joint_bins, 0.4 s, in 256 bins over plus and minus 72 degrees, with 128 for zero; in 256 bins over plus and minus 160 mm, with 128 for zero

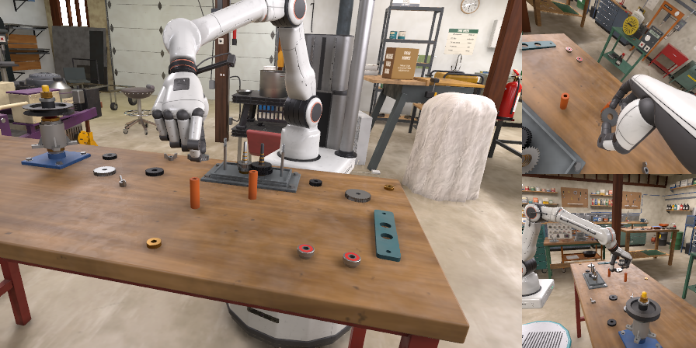R joints 14 17 94 24 60 -79, 673 -17 91, -5 11 -99, 86 51 1, 21, tips 24 37 155, 24 96 156, 9 64 89, -15 61 80, -31 60 72. Torso joints 357. Base. Camera 1264 430 334, -84 -41 -35, -46 89 5

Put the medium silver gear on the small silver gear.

131 106 152 128 138 109 11 128 128 128 128 128 128 128 128 128 128 128 128 128 128 128 128 128 128 128
